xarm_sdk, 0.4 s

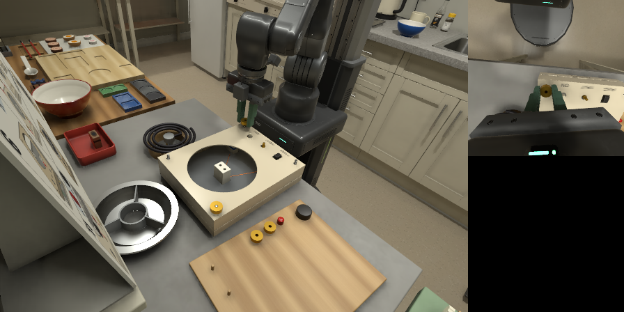R 387 70 942, 0 0 -100, -17 99 0, 22. Base. Camera 841 507 1345, -53 -55 -65, -76 65 8
arm.set_servo_cartesian([387.3, 70.2, 942.4, -179.9, -0.2, -170.3])
arm.set_gripper_position(171)
base.move(0.0, 0.0, 0.0)

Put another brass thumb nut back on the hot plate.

arm.set_servo_cartesian([387.8, 70.2, 938.3, -179.9, -0.2, -170.4])
arm.set_gripper_position(0)
